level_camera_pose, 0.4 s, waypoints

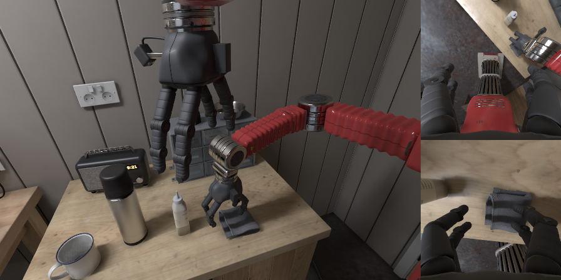R 18 508 443, -4 100 6, 90 1 43, 79, tips 18 -48 147, 18 47 147, -18 47 146, -18 -47 147. L -23 149 270, 0 100 0, 47 0 88, 126, tips 18 74 147, 18 -74 147, -18 -74 147, -18 74 147. Camera 1445, -3 48 88, 100 5 0
R504627361496600506590501543079t500500500i500500500m500500500r500500500 L494537317500600500547500588126t500500500i500500500m500500500r500500500

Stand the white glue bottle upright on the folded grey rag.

R501621362464593507565520574084t500498500i500503500m500503500r500497500
